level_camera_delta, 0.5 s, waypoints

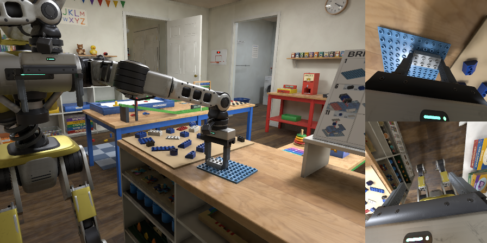R -315 95 579, 0 100 0, -78 0 -63, 110. L 118 320 761, 1 100 0, -71 1 71, 63. Base. Camera 1144, 0 23 97, 100 -1 0

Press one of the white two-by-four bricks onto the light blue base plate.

R503500500500500500500 L499503501500500501490 B500500500
